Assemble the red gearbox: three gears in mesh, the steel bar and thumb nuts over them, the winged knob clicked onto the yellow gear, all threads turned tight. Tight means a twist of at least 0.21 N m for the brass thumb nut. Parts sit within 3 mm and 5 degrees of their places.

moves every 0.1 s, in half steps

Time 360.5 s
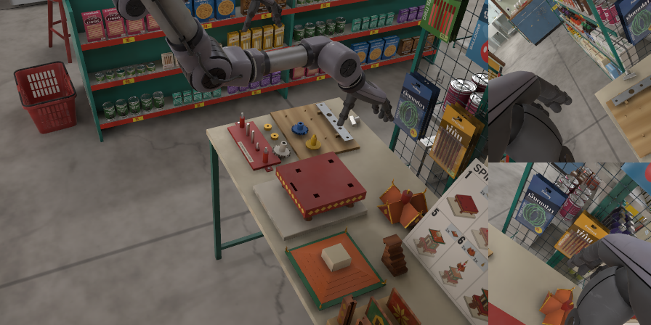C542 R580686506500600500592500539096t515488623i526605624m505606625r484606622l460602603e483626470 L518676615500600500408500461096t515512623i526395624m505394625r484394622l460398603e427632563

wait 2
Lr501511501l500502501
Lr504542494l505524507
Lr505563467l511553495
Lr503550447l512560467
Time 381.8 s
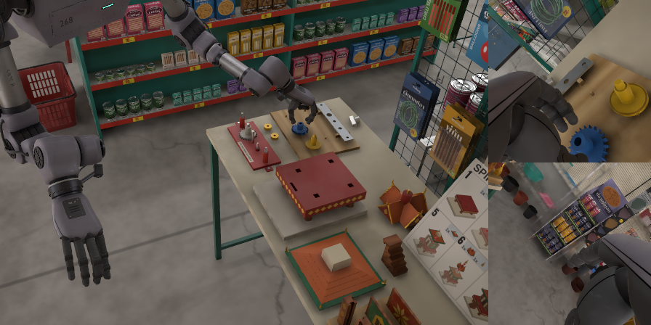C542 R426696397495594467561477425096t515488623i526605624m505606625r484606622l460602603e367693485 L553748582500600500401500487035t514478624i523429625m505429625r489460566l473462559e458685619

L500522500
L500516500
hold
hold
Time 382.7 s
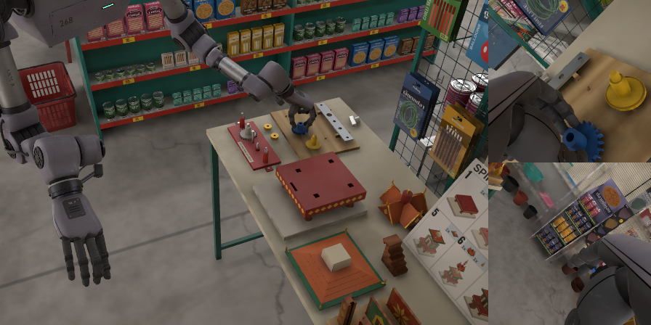C542 R426696397495594467561477425096t515488623i526605624m505606625r484606622l460602603e367693485 L553751582500600500401500487026t515474624i522432625m505433625r489460566l473462559e457686617

Lt500496500i500504500m500505500
Lt500496500i500504500m500505500
Lt500496500i500504500m500505500
Lt500496500i500504500m500505500
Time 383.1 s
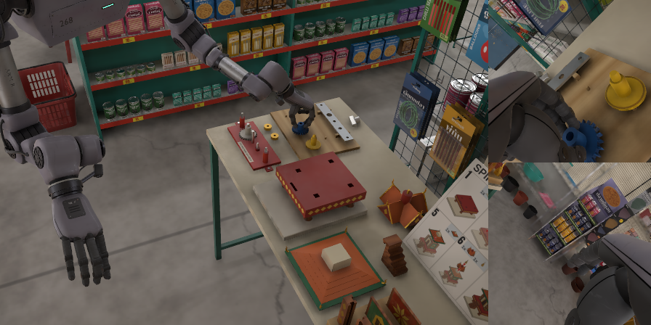C542 R426696397495594467561477425096t515488623i526605624m505606625r484606622l460602603e367693485 L553751582500600500401500487017t515470624i522437625m505439626r489460566l473462559e457686617

Lt500496500i500504500m500505500
Lt500501500i500502500m500500499
Lt500493498i500502499m500503498r500500499
L500502500t501484495i500505498m500506497r500500497l500500498
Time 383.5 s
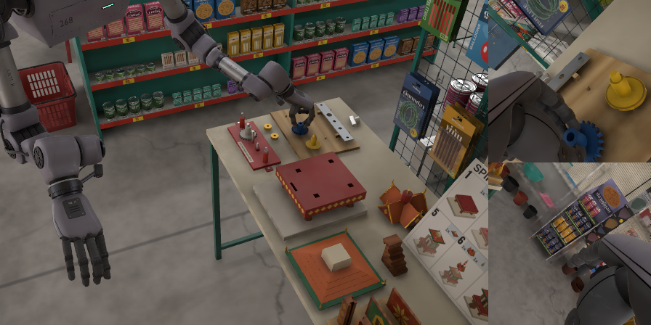C542 R426696397495594467561477425096t515488623i526605624m505606625r484606622l460602603e367693485 L553751582500600500401500487014t515469624i522438625m505441625r489460566l473462559e458686617

Lt502477492i499509497m500510496
Lt502479493r500500497l500500497
L500496500i499511497m500510496r500500497
L500484500l500500498
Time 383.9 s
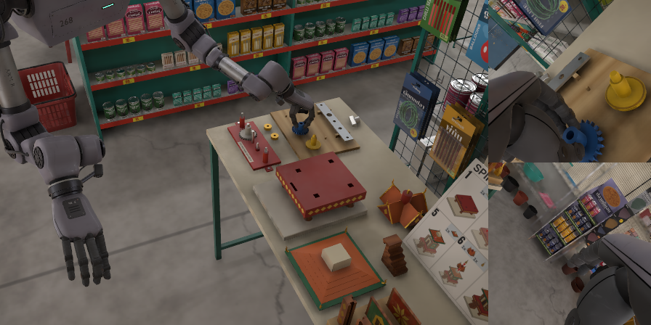C542 R426696397495594467561477425096t515488623i526605624m505606625r484606622l460602603e367693485 L553751582500600500401500487012t515467624i522438625m505441625r489460561l473462556e458686617

L500472500i499511496r500500497l500500498
L498464498
L488462497r500499497l500499498
L469460490
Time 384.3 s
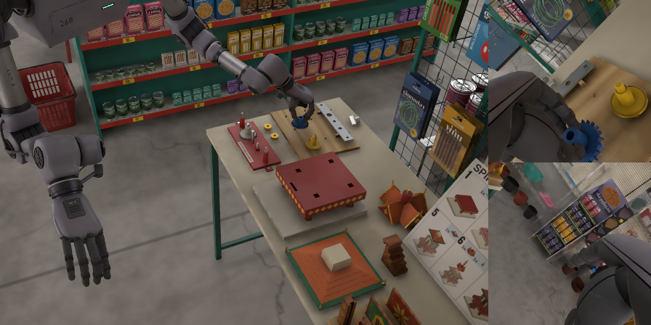C542 R426696397495594467561477425096t515488623i526605624m505606625r484606622l460602603e367693485 L552743581501600500401501487012t515467624i522439625m505442625r488459558l473462554e458684621

L447458481r500499498l500499498
L426462473
L412466470500500502500
L404470468r500499499l500499499
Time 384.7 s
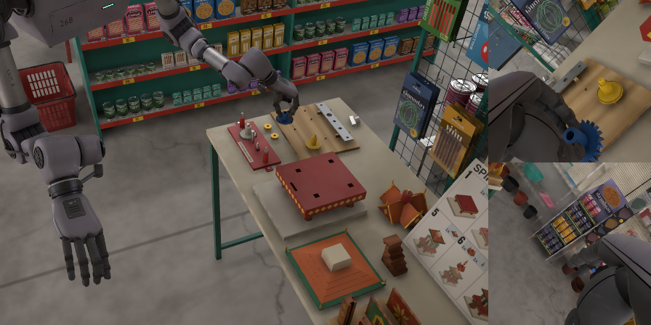C542 R426696397495594467561477425096t515488623i526605624m505606625r484606622l460602603e367693485 L536735576500600500401500487012t515467624i522439625m505442625r488459557l473461552e448685624

L402476466
L402486464
L410496468
L432508474
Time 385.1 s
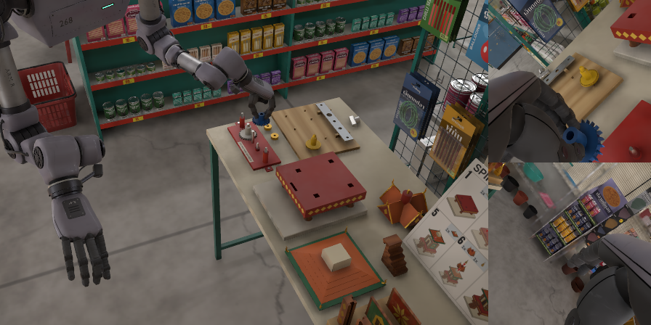C542 R426696397495594467561477425096t515488623i526605624m505606625r484606622l460602603e367693485 L516733569500600500401500487012t515467624i522439625m505442625r488458556l472460551e428689617

L457514485
L479514491
L492514499
L498516500
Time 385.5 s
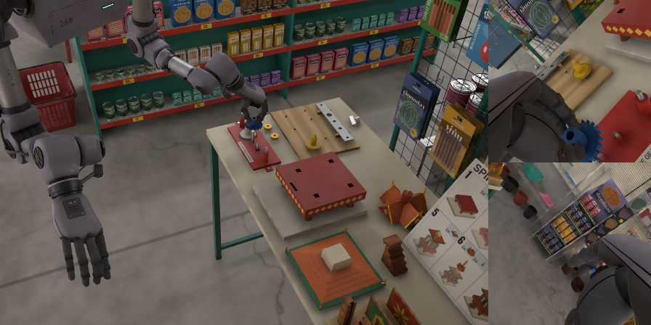C542 R426696397495594467561477425096t515488623i526605624m505606625r484606622l460602603e367693485 L512736568500600500401500487012t515467624i522439625m505442625r488458556l472460551e421689612

L500514500
hold
L500502500
hold
hold
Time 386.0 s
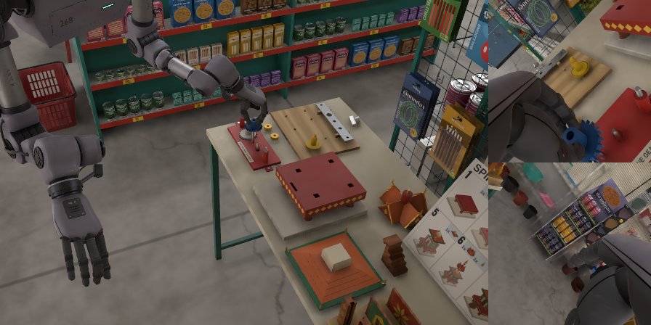C542 R426696397495594467561477425096t515488623i526605624m505606625r484606622l460602603e367693485 L512737568500600500401500487012t515467624i522439625m505442625r488458556l472460551e420689612

L498502500502500498500
L496504500502500494500
L496510500
L498514502
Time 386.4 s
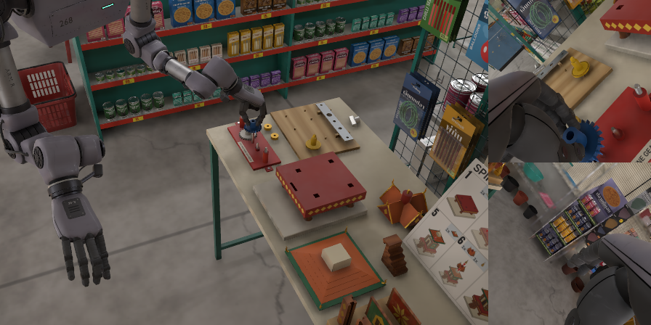C542 R426696397495594467561477425096t515488623i526605624m505606625r484606622l460602603e367693485 L511739568502600501401503487012t515467624i522439625m505442625r488458556l472460551e419689612

L502518502
L502522500
L500528500
L500532500
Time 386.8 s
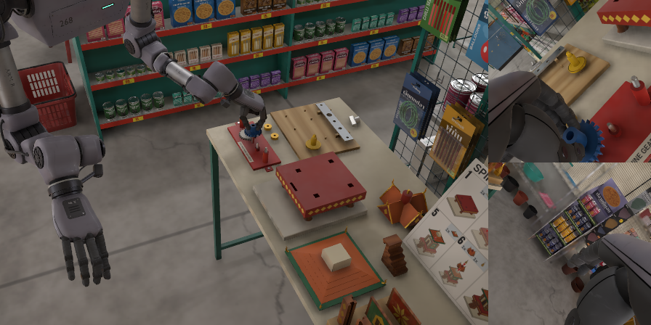C542 R426696397495594467561477425096t515488623i526605624m505606625r484606622l460602603e367693485 L512744568502600500401502487012t515467624i522439625m505442625r488458556l472460551e419689611

L500530500
L500526500
L500520500
L500510500
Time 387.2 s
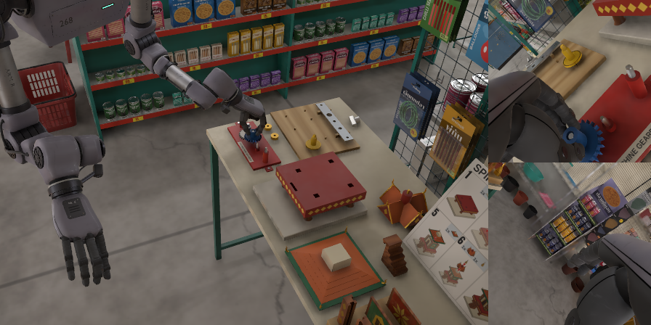C542 R426696397495594467561477425096t515488623i526605624m505606625r484606622l460602603e367693485 L512749568502600500401502487012t515467624i522439625m505442625r488458556l472460551e419690610

L500504500
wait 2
L500500500
L500502500
L500504500
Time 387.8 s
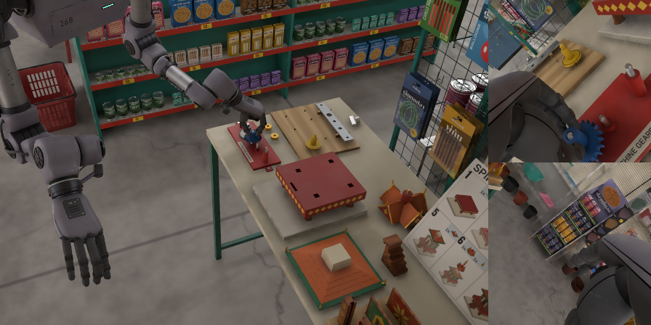C542 R426696397495594467561477425096t515488623i526605624m505606625r484606622l460602603e367693485 L512749568502600500401502487012t515467624i522439625m505442625r488458556l472460551e419690610

L500508500
L500510500
L500512500
L500500500
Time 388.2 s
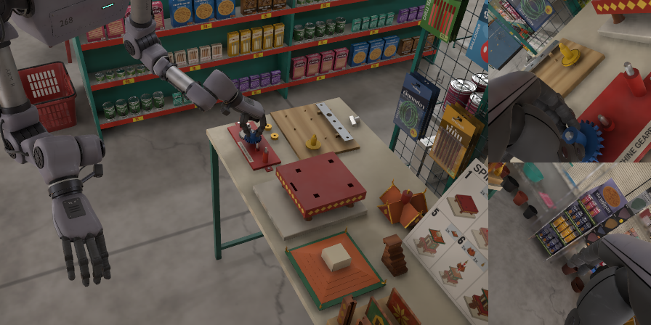C542 R426696397495594467561477425096t515488623i526605624m505606625r484606622l460602603e367693485 L512750568503600500401503487011t515467624i522439625m505442625r488458556l472460551e419690610

hold
hold
hold
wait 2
L500500500t503480493m500508497r500499500l500499499
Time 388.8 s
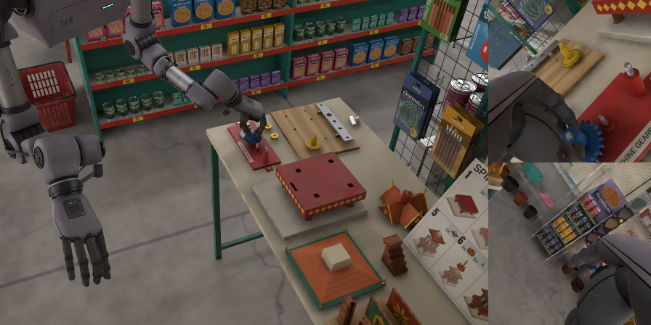C542 R426696397495594467561477425096t515488623i526605624m505606625r484606622l460602603e367693485 L512750568503600500401503487012t515467624i522439625m505442625r488458556l472460551e419690610

L500498500
L498498502498508500500
L498498502498520500500
L500498502498530500500
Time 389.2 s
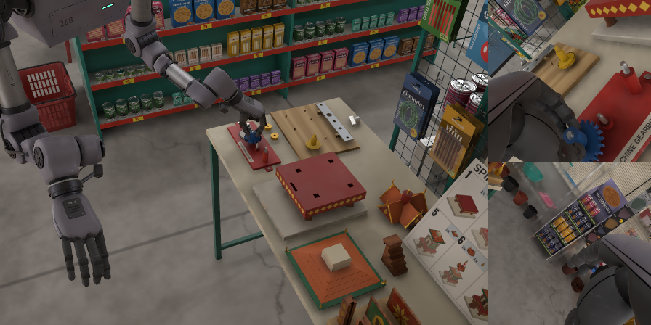C542 R426696397495594467561477425096t515488623i526605624m505606625r484606622l460602603e367693485 L512750568502600499400502496012t515467624i522438625m505442625r488457556l472459551e419689613

L500498500498534500500
L500502500498526500500
L500506500498514500500
L498510500
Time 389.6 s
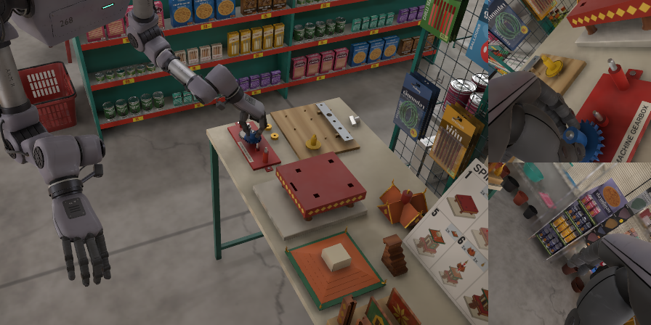C542 R426696397495594467561477425096t515488623i526605624m505606625r484606622l460602603e367693485 L512750568502600498401502512012t515467624i522439625m505442625r488457556l472459551e421687618

L498512500
L500514500
L500510500
L500500500
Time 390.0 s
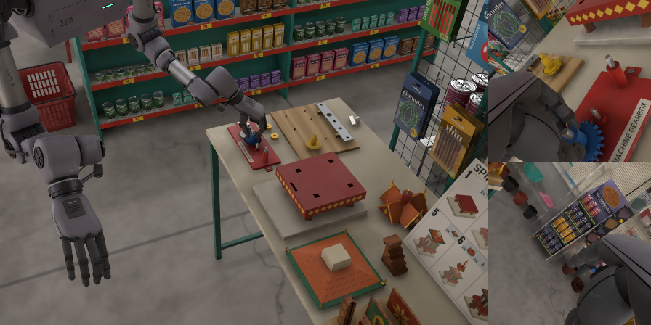C542 R426696397495594467561477425096t515488623i526605624m505606625r484606622l460602603e367693485 L512752568502600498401502512012t515467624i522439625m505442625r488457556l472459551e421687618

hold
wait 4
Lt502482494i499510497
Lt501492498i500504499m500503499
L498500500t500501500i500499500m500499500
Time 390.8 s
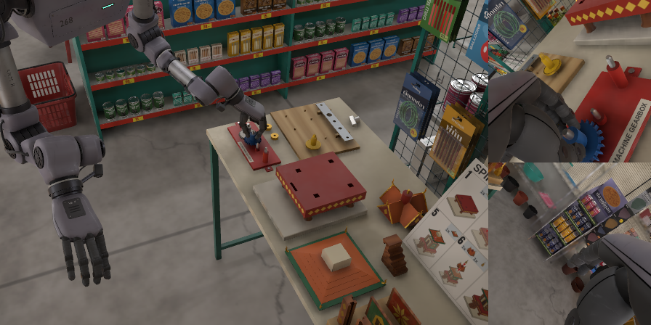C542 R426696397495594467561477425096t515488623i526605624m505606625r484606622l460602603e367693485 L512752568502600498401502512013t516468624i522438625m505442625r488457556l472459551e421687618

hold
Lm500499500
Lt500501500i500499500
Lt500502500i500498500m500498500
L500500500t500506500i501494500m500493500r500501501l500501501
Lt500507500i501492500m500487499r500501505l501502505
Li501494500m500491500r500503507l501503505
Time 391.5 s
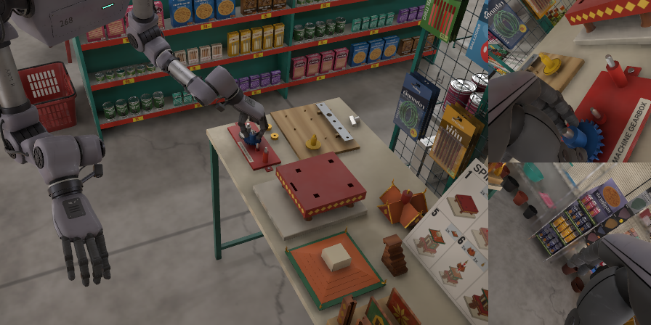C542 R426696397495594467561477425096t515488623i526605624m505606625r484606622l460602603e367693485 L511752568502600498401502512027t515474624i522431625m505433625r488458558l472461552e420687618

Li500498500m500496500r500502507l501502506
Li500501500r500501505l500501504
Ll500500503
hold
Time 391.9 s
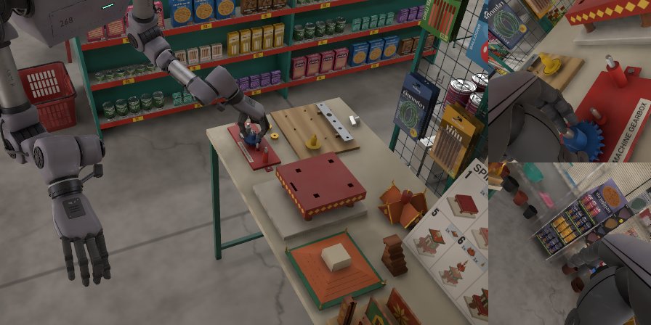C542 R426696397495594467561477425096t515488623i526605624m505606625r484606622l460602603e367693485 L511752568502600498401502512032t515476624i523430625m505429625r489460565l473463559e421687618

L500498500r500500501l500500501
L500496500
L500494500
L500484500
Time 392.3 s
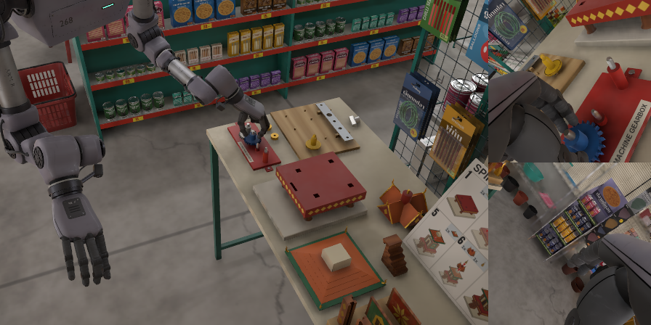C542 R426696397495594467561477425096t515488623i526605624m505606625r484606622l460602603e367693485 L511751568502600498401502512032t515476624i523430625m505429625r489460566l473463559e421687618

L500474500
L500460500
L502452500
L514450499502498500500
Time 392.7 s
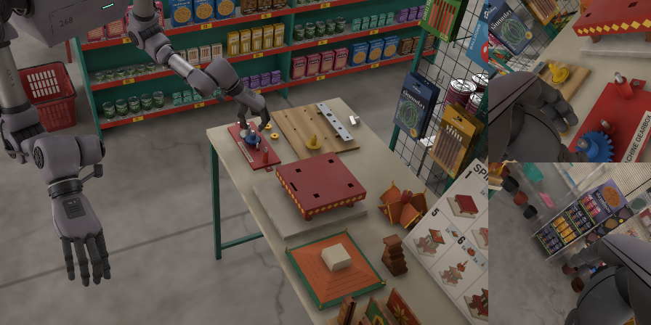C542 R426696397495594467561477425096t515488623i526605624m505606625r484606622l460602603e367693485 L512742568502600498401503511032t515476624i523430625m505429625r489460566l473463559e421686620

L530460498500496500500
L560466492500492502500
L588468490502488502500
L609472487502484502500
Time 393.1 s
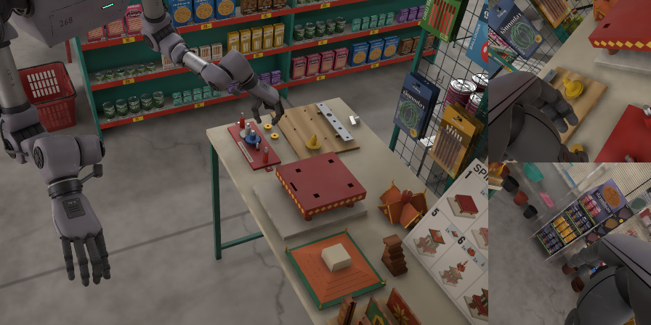C542 R426696397495594467561477425096t515488623i526605624m505606625r484606622l460602603e367693485 L526735566501600499400502505032t515476624i523430625m505429625r489460566l473463559e433688620

L615480487502484500500
L614492489502484502500
L612498489502482502500
L611508487502484500500
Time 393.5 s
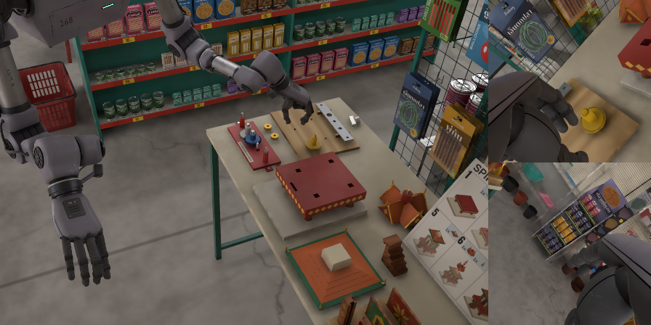C542 R426696397495594467561477425096t515488623i526605624m505606625r484606622l460602603e367693485 L549734564500600500400500492032t515476624i523430625m505429625r489460566l473463559e454689610

L605518487502486500500
L574524491500490500500
L540524495
L512520497
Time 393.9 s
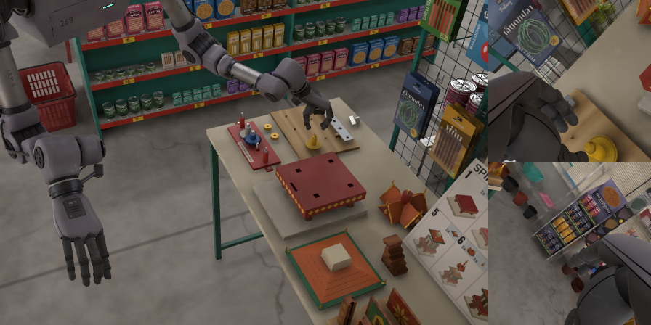C542 R427696397495594467561477425096t515488623i526605624m505606625r484606622l460602603e367693485 L563738562499600500401499487032t515476624i523430625m505429625r489460566l473463559e466688599

L502514500
hold
L500502500
hold
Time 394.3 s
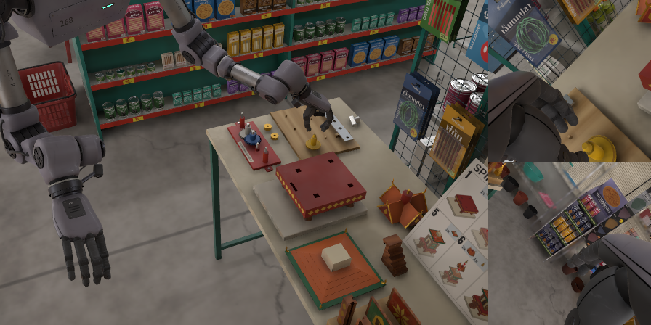C542 R426696397495594467561477425096t515488623i526605624m505606625r484606622l460602603e367693485 L563739562500600500401500487032t515476624i523430625m505429625r489460566l473463559e466688598

hold
L500510500
L500522500
L500532498
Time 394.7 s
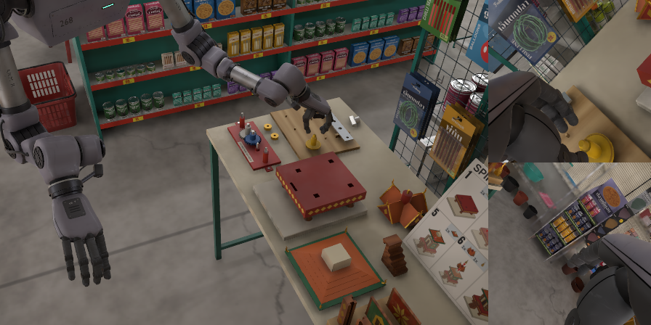C542 R426696397495594467561477425096t515488623i526605624m505606625r484606622l460602603e367693485 L563742562500600500401500487032t515476624i523430625m505429625r489460566l473463559e466688598

L498538498
L498536500500498498500
L498532500
L500522500
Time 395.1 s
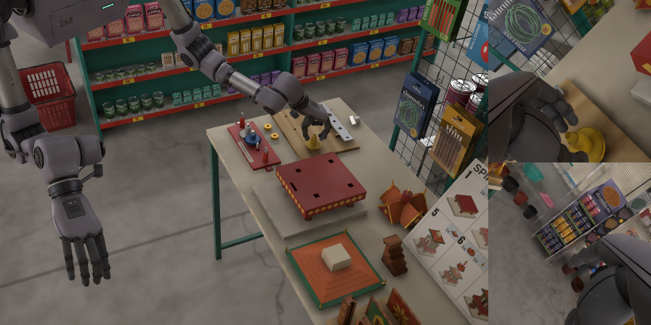C542 R426696397495594467561477425096t515488623i526605624m505606625r484606622l460602603e367693485 L563749562500600500401500486032t515476624i523430625m505429625r489460566l473463559e465689595

L502516500
hold
hold
hold
Lt500497500i500503500m500504500
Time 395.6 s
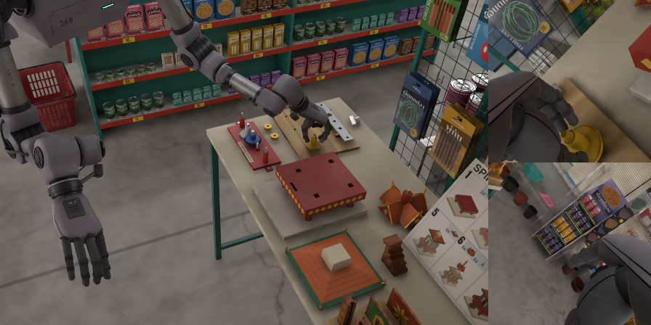C542 R426696397495594467561477425096t515488623i526605624m505606625r484606622l460602603e367693485 L563751562501600500401500486032t515476624i523430625m505430625r489460566l473463559e465689594

Lt500495500i500504500m500505500
Li500504500m500505500
Lt500496500i500504500m500505500
Lt500496500i500504500m500505500
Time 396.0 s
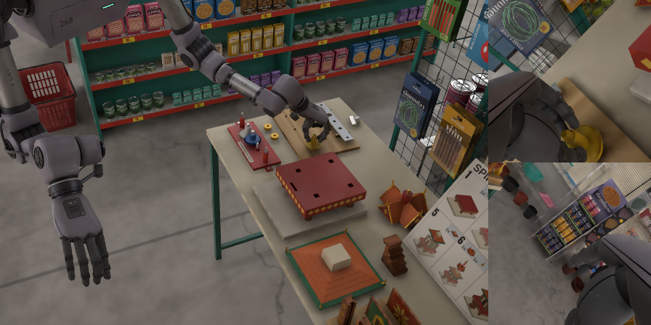C542 R426696397495594467561477425096t515488623i526605624m505606625r484606622l460602603e367693485 L563751562500600500401500486020t515471624i522435625m505436625r489460566l473463559e465689594

Lt500496500i500504500m500505500
Lt500496500i500504500m500505500
Lt499496500i500504500m500505500
Lt499500500i500501500m500501500
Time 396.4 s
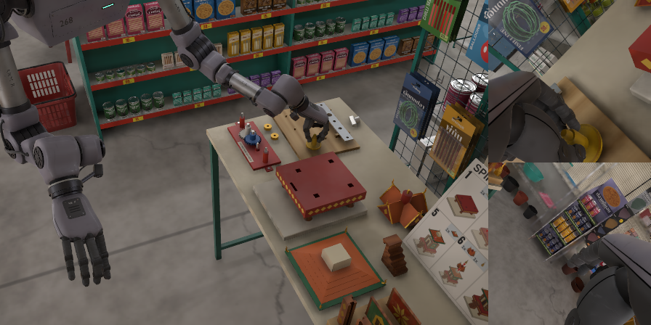C542 R426696397495594467561477425096t515488623i526605624m505606625r484606622l460602603e367693485 L563750562501600500401500486014t515469625i522439626m505441626r489460566l473463559e465689594

Lt501492497i500503499m500503498r500500499l500500499
Lt502483494i500506497m500507496r500500497l500500498
Lt503478492i499510497m500510495l500500497
L500494500t502480493i499510497r500500497
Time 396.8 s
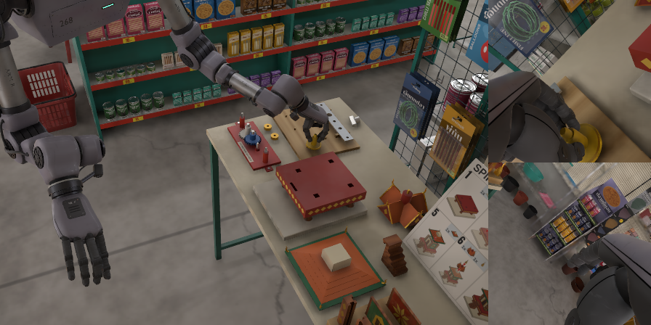C542 R426696397495594467561477425096t515488623i526605624m505606625r484606622l460602603e367693485 L563751562500600500401500486011t515466624i522439625m505441625r489460563l473463557e465689594

L500480500r500500497l500500498
L498470500l500500498
L496464500r500500497l500500498
L484464499
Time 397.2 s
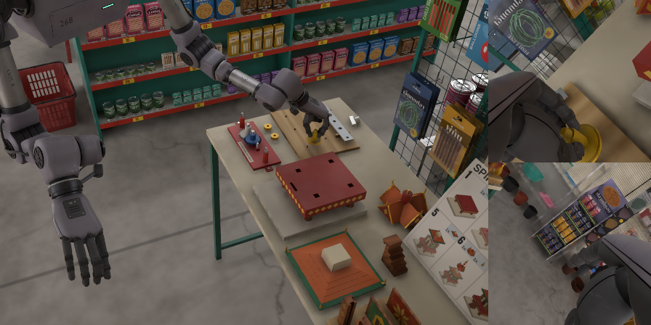C542 R426696397495594467561477425096t515488623i526605624m505606625r484606622l460602603e367693485 L562744562501600500401501486011t515466624i522439625m505441625r489460560l473463554e465689596

L464462498r500499497l500499498
L436464496
L411466494
L399474490i499511496r500499498l500499498
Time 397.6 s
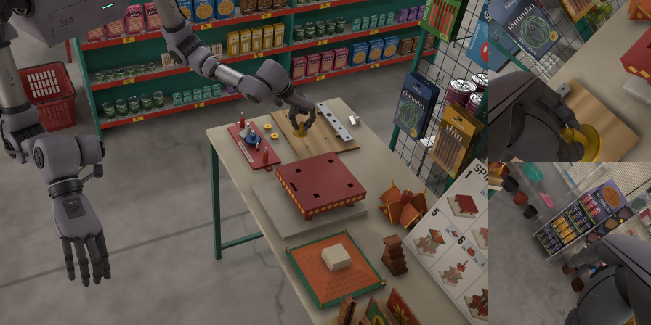C542 R426696397495594467561477425096t515488623i526605624m505606625r484606622l460602603e367693485 L548737561501600500401501486011t515466624i522439625m505441625r488459557l473462553e456691602

L393480491500502502500
L393488491
L391496491500500502500
L401508490r500499500l500499500
